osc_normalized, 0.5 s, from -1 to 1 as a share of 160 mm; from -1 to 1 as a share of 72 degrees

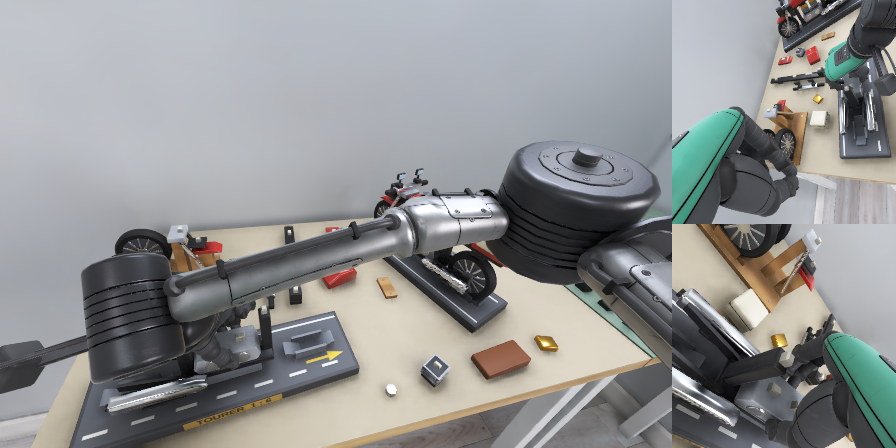R 480 32 70, 3 -26 -97, 100 6 1, 32, tips 11 21 124, 23 68 125, 5 68 125, -10 43 56, -22 42 51. L 469 300 293, -1 0 -100, -57 82 0, 0, tips 15 -39 123, 18 -50 125, 6 -44 68, -10 -41 61, -22 -41 55. Base. Camera 218 -24 423, 80 -24 -54, -24 -97 7

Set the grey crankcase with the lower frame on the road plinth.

[-0.002, 0.000, 0.006, -0.001, -0.002, 0.000, 0.15, -0.025, -0.169, 0.036, 0.005, 0.097, 0.018, -0.005, 0.096, 0.022, 0.000, 0.000, 0.000, 0.000, 0.000, 0.000, 0.000, 0.000, 0.000, 0.000, 0.000, 0.000, 1.00, 0.000, 0.000, 0.000, 0.000, 0.000, 0.000, 0.000, 0.000, 0.000, 0.000, 0.000, 0.000, 0.000, 0.000, 0.000, 0.000, 0.000, 0.000]
